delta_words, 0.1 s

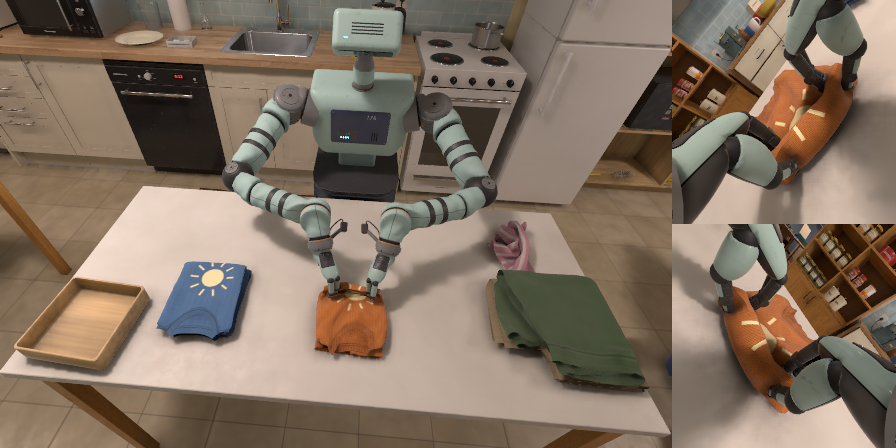R 6 768 543, 2 100 -8, 28 -9 -96, 3, tips 14 33 103, 17 49 105, 3 49 104. L 114 767 536, -3 100 -8, 35 8 93, 2, tips 14 -36 102, 14 -52 105, 4 -51 104. Base. Camera 1610, 2 70 72, 100 -2 0

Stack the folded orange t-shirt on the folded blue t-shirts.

R up 13 near 2 tipaway 0 close 3t504528485i500477489m500490495 L up 13 near 2 close 2t504476487i502521491m500508496 B500500500
